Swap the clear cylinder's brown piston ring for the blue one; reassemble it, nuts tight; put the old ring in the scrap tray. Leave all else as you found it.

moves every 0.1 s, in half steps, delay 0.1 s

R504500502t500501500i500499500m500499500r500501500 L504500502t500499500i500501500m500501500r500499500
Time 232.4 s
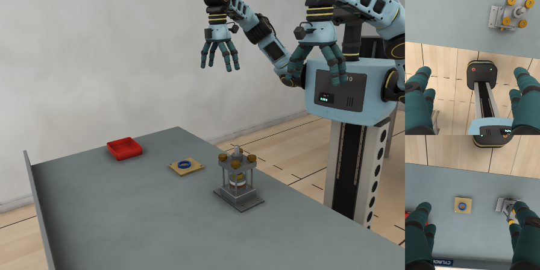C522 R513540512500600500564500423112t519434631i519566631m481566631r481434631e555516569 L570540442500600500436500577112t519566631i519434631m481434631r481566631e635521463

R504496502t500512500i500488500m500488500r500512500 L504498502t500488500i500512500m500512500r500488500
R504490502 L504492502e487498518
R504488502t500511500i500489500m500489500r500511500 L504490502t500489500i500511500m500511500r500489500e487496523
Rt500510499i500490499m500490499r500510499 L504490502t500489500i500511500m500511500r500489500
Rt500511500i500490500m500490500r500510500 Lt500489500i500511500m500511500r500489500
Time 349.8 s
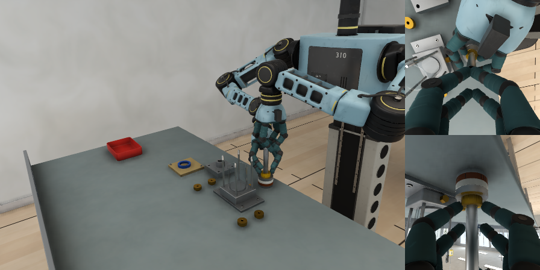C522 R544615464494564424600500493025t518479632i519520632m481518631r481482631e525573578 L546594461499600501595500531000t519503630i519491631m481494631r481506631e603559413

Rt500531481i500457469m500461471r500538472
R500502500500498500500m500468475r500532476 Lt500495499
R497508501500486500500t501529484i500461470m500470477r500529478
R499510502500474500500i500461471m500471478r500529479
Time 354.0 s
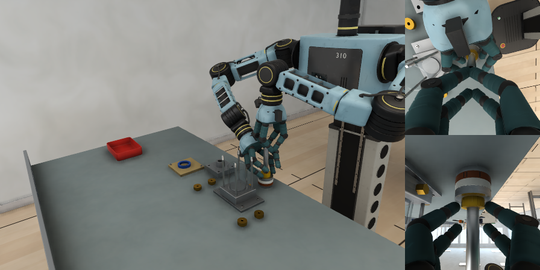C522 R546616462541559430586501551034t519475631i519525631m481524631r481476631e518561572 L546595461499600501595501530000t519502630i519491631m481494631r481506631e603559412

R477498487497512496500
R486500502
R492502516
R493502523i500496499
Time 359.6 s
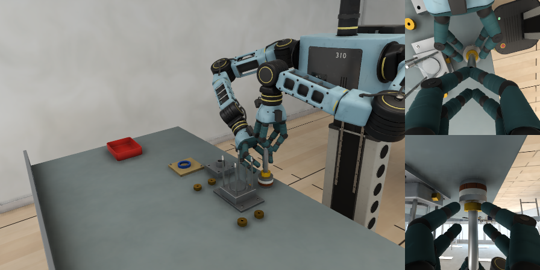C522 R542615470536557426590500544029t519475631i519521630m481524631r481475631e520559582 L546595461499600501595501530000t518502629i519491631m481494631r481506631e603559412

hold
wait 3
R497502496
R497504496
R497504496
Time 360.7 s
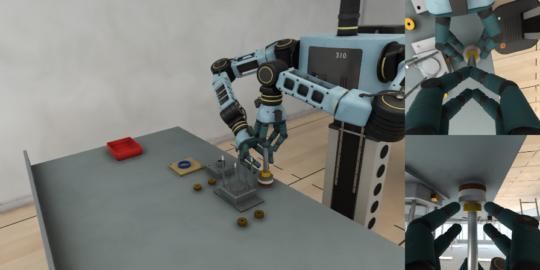C522 R542615470536557426590500544033t519475631i519524631m481524631r481475631e520559582 L546595461499600501595501530000t518502629i519491631m481494631r481506631e603559412

R514500467
R516500461
R516500461
R512500466
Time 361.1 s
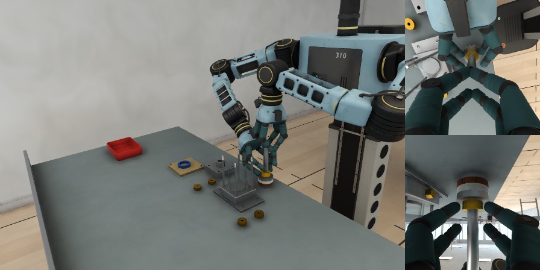C522 R544615465536557426590500544033t519475631i519524631m481524631r481475631e519559578 L546595461499600501595501530000t518502629i519491631m481494631r481506631e603559412

R495500469
R479500474
R480502490
R491502509
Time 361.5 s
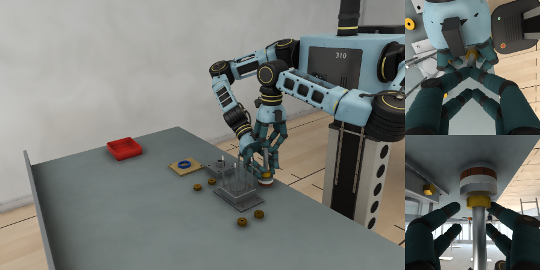C522 R544615460536557426590500544036t519475631i519528631m481524631r481475631e518560573 L546595461498600501595501530000t518502629i519491631m481494631r481506631e603559412

R495502520i500494499
R491502524i500493499
R485502522i500492499
R480502519i500491499
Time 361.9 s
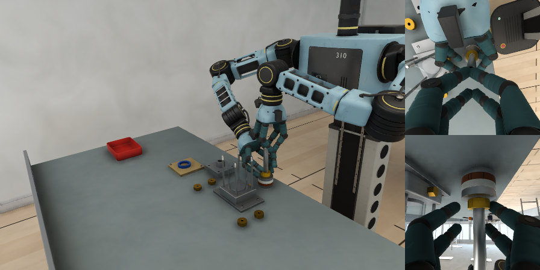C522 R543615463536557426590500544038t519475631i519529632m481524631r481475631e518560575 L546595461498600501595501530000t518502629i519491631m481494631r481506631e603559412

R476500513i500490498
R482500509i500489498
R531502524
R575502534i500487498e499474520
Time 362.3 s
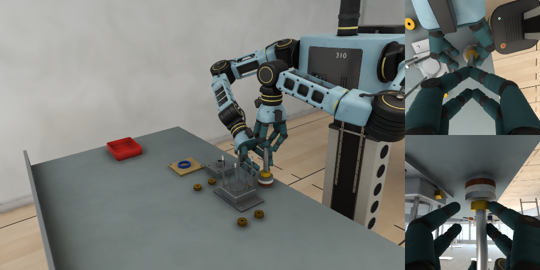C522 R541615465536557426590500544037t519475631i519528632m481526632r481475631e519560578 L546595461498600501595501531000t518502629i519491631m481494631r481506631e603559412

R561500516i500491498
R516498485i500501500
R498500468i500505501r500504499
R502500463t499507499i500506501r500505499
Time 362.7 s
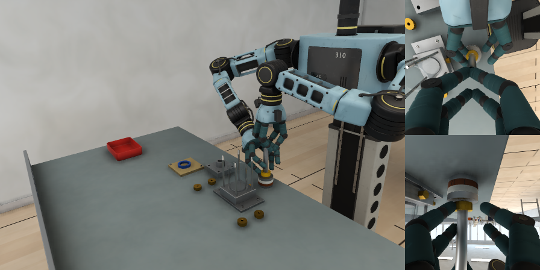C522 R547615467535557426590501543032t519470632i519519630m481525631r481473632e519557579 L546595461499600501595501530000t518502629i519491631m481494631r481506631e603559412

R512500470t499507499r500502500
R519500478t499508499
R523500484t500508499
Rt500509499
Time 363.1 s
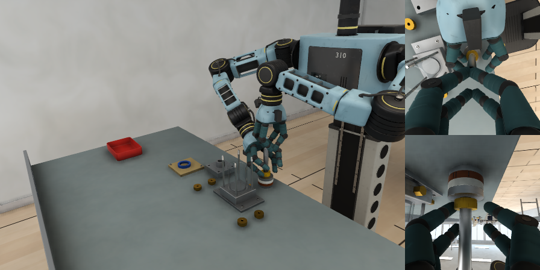C522 R548615463536557426590501544036t518472632i519524631m481525631r481476631e518558575 L546595461499600501595501530000t518502629i519491631m481494631r481506631e603559412

R472500489t500509498i500501500
R428500483t500510498
R436500476t500508498
R473500474t500499500
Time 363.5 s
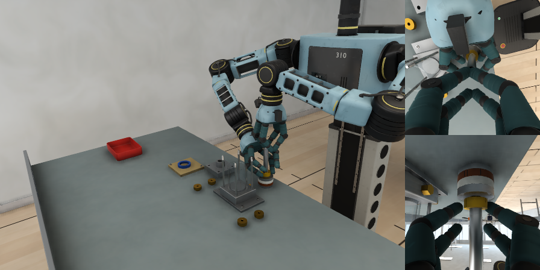C522 R543615461536557426590500544033t518480630i519529632m481525631r481476632e517558573 L546595461498600501595501530000t518502629i519491631m481494631r481506631e603559412

R497500483t500495501i500491499
R503500495i500486498
R504500511i500484498
R505500522i500484497
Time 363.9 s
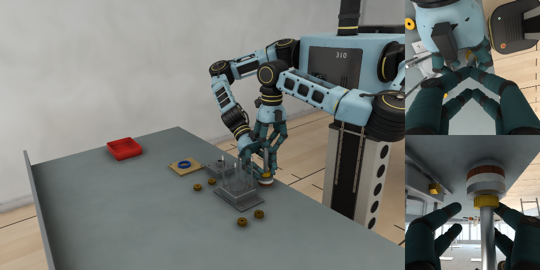C522 R543615459536557426590500544040t518477631i519533632m481525631r481476632e517559571 L546595461498600501595501530000t518502629i519491631m481494631r481506631e603559412

R500502527t500499500i500484497
R492502527i500485497
R485502522i500486497
R479500516i500486496
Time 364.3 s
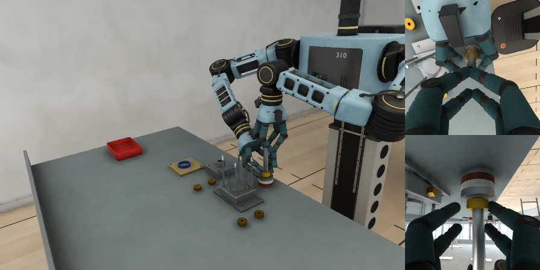C522 R543615463536557426590500544036t518476631i519527632m481525631r481476632e518559575 L546595461498600501595501531000t518502629i519491631m481494631r481506631e603559412

R473500509i500485496
R471500506
R473502509i500486497
R477502516
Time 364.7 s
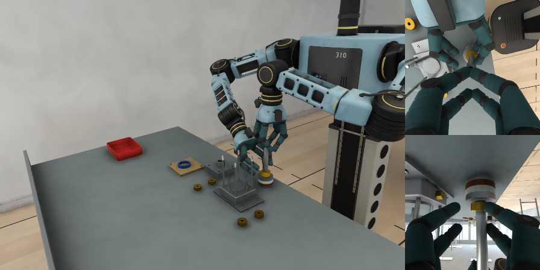C522 R540615466537557427590500544032t518476631i519524630m481528632r481476632e519559578 L546595461498600501595501531000t518502629i519491631m481494631r481506631e603559412

R499500521m500495499
R522502519i500497499m500492498
R527500513i500508502m500491498
R519500507i500510503m500496499
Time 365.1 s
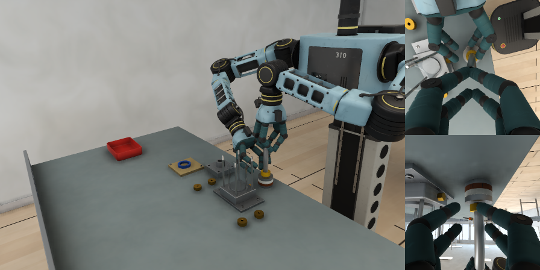C522 R540615469536557426590500544022t518475631i519514628m481525631r481476632e520559581 L546595461498600501595501530000t518502629i519491631m481494631r481506631e603559412

R508500502i500509502m500499500
Rm500501500
hold
hold
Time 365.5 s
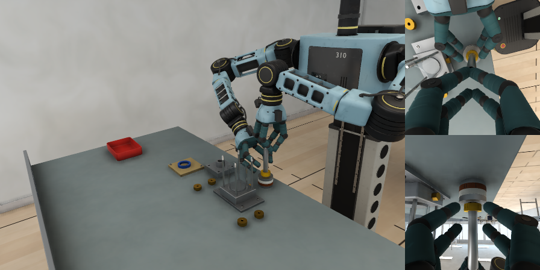C522 R542615470536557426590500544032t518475631i519524631m481523631r481476632e520558582 L546595461499600501595501530000t518502629i519491631m481494631r481506631e603559412

Ri500501500m500501500e504510502
Re512528508
Re520546514
Re528558516
Re535566515
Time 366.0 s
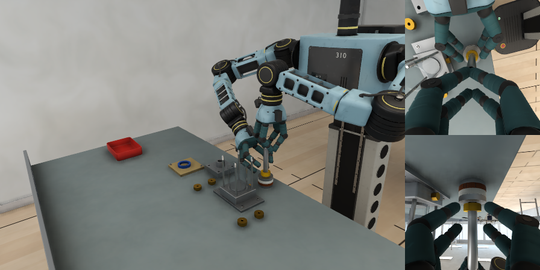C522 R542615470536557426590500544033t518475631i519524631m481524631r481476632e521562583 L546595461499600501595501530000t518502629i519491631m481494631r481506631e603559412

Re540570513
Re544572510
Re548574505
Re555578500
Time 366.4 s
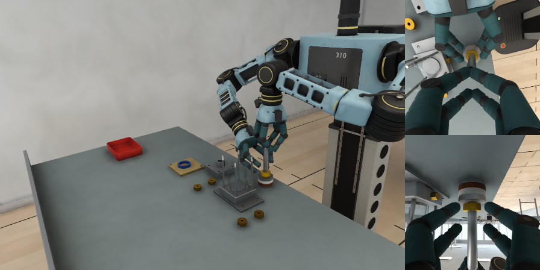C522 R542615470536557426590500544033t518475631i519524631m481524631r481476632e527573585 L546595461498600501595501530000t518502629i519491631m481494631r481506631e603559412

Re560578495
Re549560495
hold
hold
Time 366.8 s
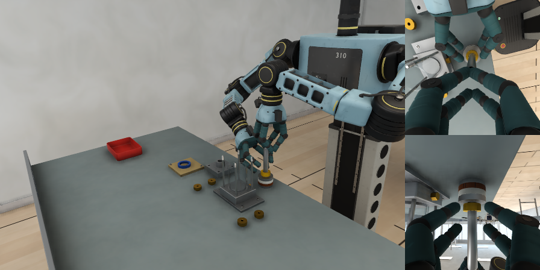C522 R542615470536557426590500544033t518475631i519524631m481524631r481476632e536585585 L546595461498600501595501530000t518502629i519491631m481494631r481506631e603559412

hold
hold
Rt500498500i500503500m500503500r500497499 L501516498e497494501
R499502497502502501500t500488500i500512500m500512500r500488499 L501506498t500497499i500511496m500507497r500493497e496486498
